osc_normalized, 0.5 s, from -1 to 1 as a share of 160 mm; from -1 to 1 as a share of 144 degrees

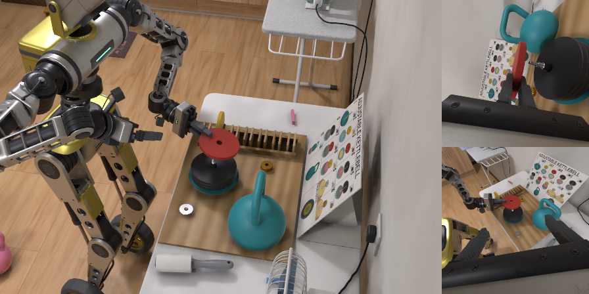R 353 -211 1185, 28 75 -60, 96 -24 13, 110. L 388 105 910, 96 -21 -18, -19 -3 -98, 12. Base. Camera 998 -1165 2204, -29 66 -69, 91 41 0

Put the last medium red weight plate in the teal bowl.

[0.000, 0.000, 0.000, 0.000, 0.000, 0.000, -1.00, -0.048, -0.167, -0.079, 0.012, -0.070, 0.005, 1.00, 0.000, 0.000, 0.000]
